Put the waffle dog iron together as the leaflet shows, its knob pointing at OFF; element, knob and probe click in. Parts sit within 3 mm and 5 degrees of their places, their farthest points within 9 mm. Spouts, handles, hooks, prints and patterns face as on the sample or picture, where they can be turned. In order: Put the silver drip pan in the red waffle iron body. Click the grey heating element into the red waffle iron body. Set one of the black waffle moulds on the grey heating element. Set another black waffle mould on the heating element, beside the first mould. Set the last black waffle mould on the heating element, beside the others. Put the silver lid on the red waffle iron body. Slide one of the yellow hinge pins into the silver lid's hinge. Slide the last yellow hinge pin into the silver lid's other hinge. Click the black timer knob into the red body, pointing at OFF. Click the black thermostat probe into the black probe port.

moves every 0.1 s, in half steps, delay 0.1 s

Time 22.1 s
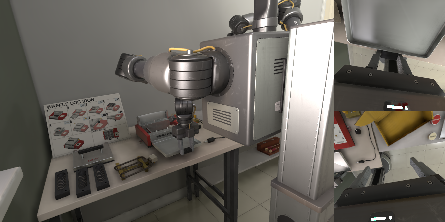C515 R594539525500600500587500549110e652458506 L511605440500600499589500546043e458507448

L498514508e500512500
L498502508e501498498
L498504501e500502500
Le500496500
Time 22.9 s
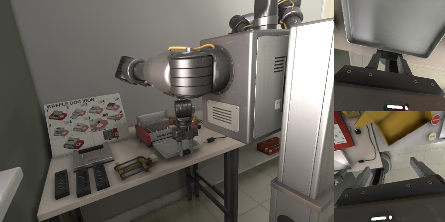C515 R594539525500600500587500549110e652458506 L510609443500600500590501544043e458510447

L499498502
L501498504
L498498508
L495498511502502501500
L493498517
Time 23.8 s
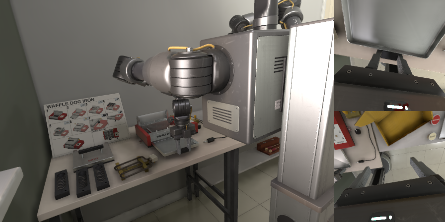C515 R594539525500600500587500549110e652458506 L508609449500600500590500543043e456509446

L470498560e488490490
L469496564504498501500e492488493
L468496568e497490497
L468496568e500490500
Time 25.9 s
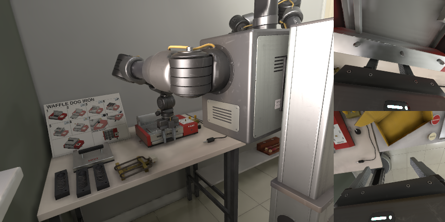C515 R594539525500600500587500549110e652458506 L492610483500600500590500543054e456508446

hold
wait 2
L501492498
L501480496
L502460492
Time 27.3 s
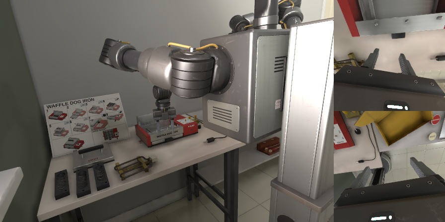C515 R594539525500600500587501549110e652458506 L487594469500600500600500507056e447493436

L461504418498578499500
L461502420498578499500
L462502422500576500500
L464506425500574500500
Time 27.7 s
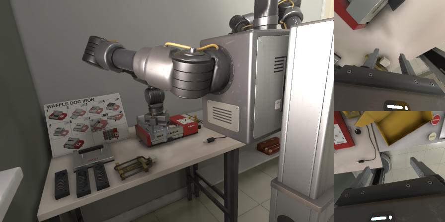C515 R594539525500600500587500549110e652458506 L479594452500600500588500452056e437492424

L468508432498566499500
L478514454498544499500e471524458
L490518478500522500500e481532478
L497516495
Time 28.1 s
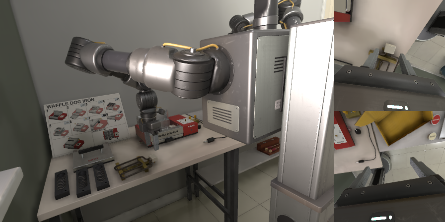C515 R594539525500600500587500549110e652458506 L473596439500600500558500419056e429494412

L500512500
hold
hold
hold
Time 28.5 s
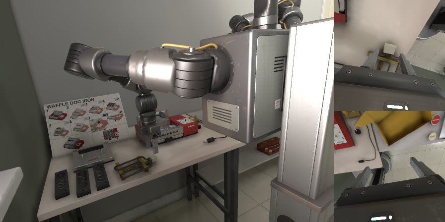C515 R594539525500600500587500549110e652458506 L472599438500600500555500417056e428498412

L500506500
L500512500
L500524500
L500532500
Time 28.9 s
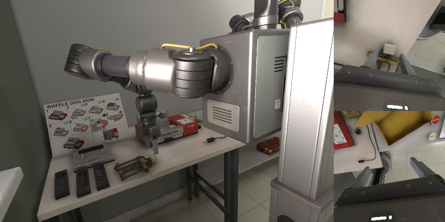C515 R594539525500600500587500549110e652458506 L472600438500600500556500417056e428499412

L498538499
L500536500
L500528500
L500516500
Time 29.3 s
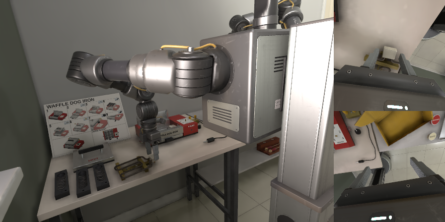C515 R594539525500600500587500549110e652458506 L472606438500600500556500417056e427505413

hold
L500502500
L500500500500500500460
L500500500500500500460
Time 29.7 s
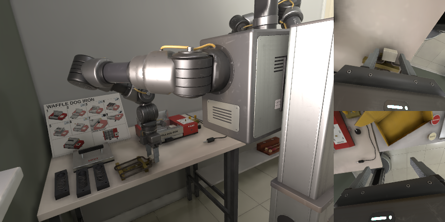C515 R594539525500600500587500549110e652458506 L472609438500600500556500417056e427507413

L500500500500500500460
L500500500500500500463
hold
hold
L500492500
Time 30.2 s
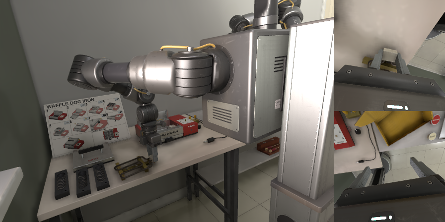C515 R594539525500600500587500549110e652458506 L472610438500600500556500417035e427507413

L500484500
L499468502
L503456505
L508442521
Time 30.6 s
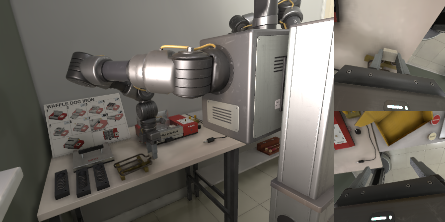C515 R594539525500600500587500549110e652458506 L472606438500600500556500417035e427505413

L514438539499502502500e522444525
L521450564499504502500e535452545
L528466583500504500500e545470559
L530476596500506500500
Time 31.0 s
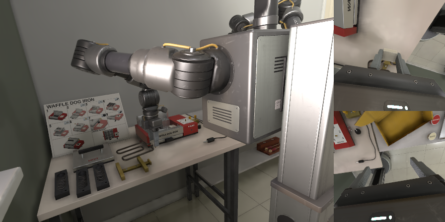C515 R594539525500600500587500549110e652458506 L476594448500600500554500416035e431495417

L531480601500506500500
L531482601500506500500
L532484599500506500500
L534484599502506501500
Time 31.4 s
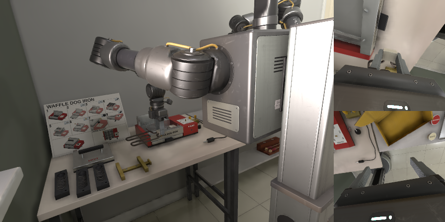C515 R594539525500600500587500549110e652458506 L482590470500600499551499414035e442492431

L534484599502506501500
L533482601
L531482601501504502500
L532484599501506502500
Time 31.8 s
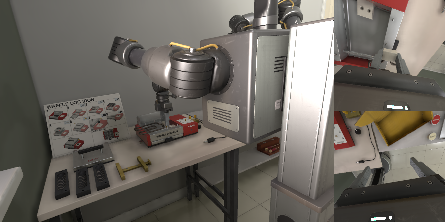C515 R594539525500600500587500549110e652458506 L489587491501600500548499412035e456492443

L531490594500506500500
L525502584500504500500
L521516571502504501500
L516530553
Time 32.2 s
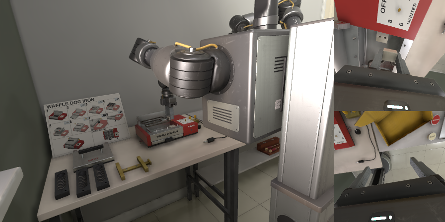C515 R594539525500600500587500549110e652458506 L496586510501600499544499410035e474494454

L510538536
L504532522
L500524513
L501510504
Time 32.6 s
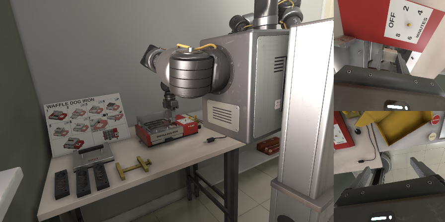C515 R594539525500600500587500549110e652458506 L498593517501600500543500410035e484501459

hold
L499498498499500502500
hold
hold
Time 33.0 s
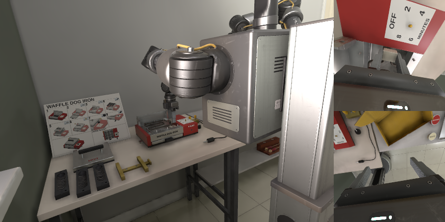C515 R594539525500600500587500549110e652458506 L498594517500600500543500410035e485502460

L498502499
L496506499498500501500
L498510499
L500512500499500502500
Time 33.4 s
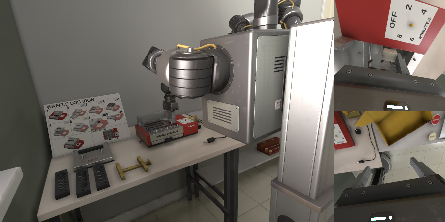C515 R594539525500600500587500549110e652458506 L497595517500600499543500410035e486503460

L500512500
L500510500
L501510498
L501510498
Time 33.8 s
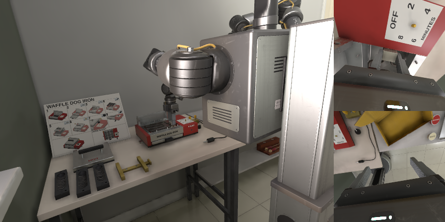C515 R594539525500600500587500549110e652458506 L497598517499600499543500410035e487505460

L498510499
L500510500
L500510500
L501512498
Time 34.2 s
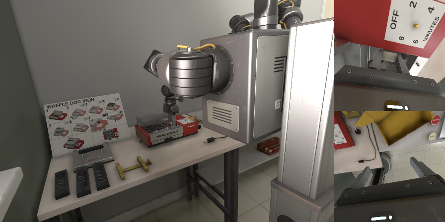C515 R594539525500600500587500549110e652458506 L497600517499600499543500410035e487507460

L501514498
L501518498
hold
hold
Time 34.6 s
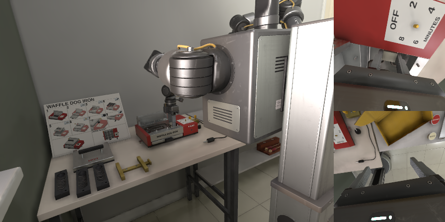C515 R594539525499600500587500549110e652458506 L497600517499600500543500410035e487507461

L501528498
L499536498
L501542498
L501546498
L501550498
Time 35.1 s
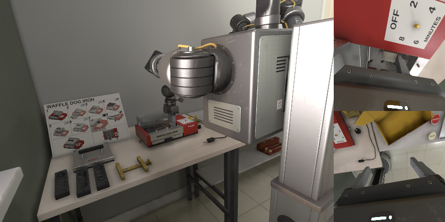C515 R595538524499600500587500549110e652458506 L497601517499600500543501410035e488508461

hold
L501548498e501536502
hold
hold
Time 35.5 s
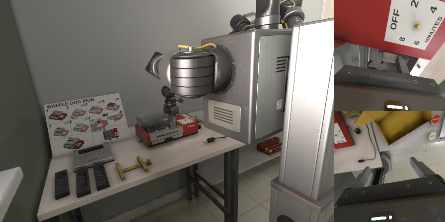C515 R595539524499600500587500549110e652458506 L497601517499600500543500410035e488509461

hold
L501524498
L501506498
L501500498
L501498498
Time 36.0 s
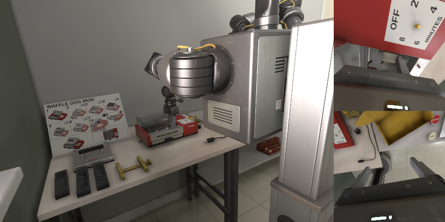C515 R594539525500600500587500549110e652458506 L497601517499600500543500410035e487509461

L501496498
hold
hold
L501498498498500499513
hold
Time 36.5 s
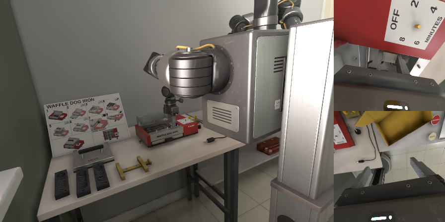C515 R594539525500600500587500549110e652458506 L497601517499600500543500410035e487509460

hold
hold
hold
L498500499500500500500
